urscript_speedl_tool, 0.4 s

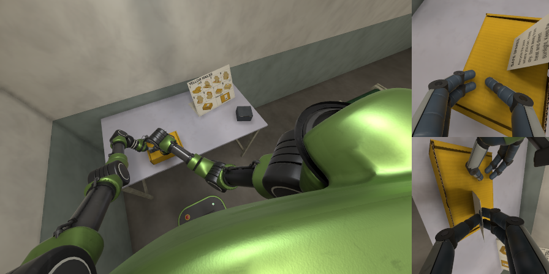R -265 802 405, -27 79 56, -34 -62 71, 0, tips 0 -6 145, 12 7 146, -12 7 146. L -373 873 447, 34 79 52, 64 21 -74, 15, tips 0 17 145, 12 -17 147, -12 -14 146. Base. Camera 972, 0 87 50, 100 0 0

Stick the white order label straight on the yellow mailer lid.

speedl(in_tool([-0.001, 0.016, -0.017, -0.06, 0.00, 0.00]), a=5) # right
rq_move(255) # right
set_thumb([0.000, 0.000, 0.000]) # right
set_index([0.000, 0.000, 0.000]) # right
set_middle([0.000, 0.000, 0.000]) # right
speedl(in_tool([0.000, 0.000, 0.000, 0.00, 0.00, 0.00]), a=5) # left
rq_move(187) # left
set_thumb([0.000, 0.003, 0.000]) # left
set_index([0.000, 0.000, 0.000]) # left
set_middle([0.000, -0.003, 0.000]) # left
set_base([0.000, 0.000, 0.000])
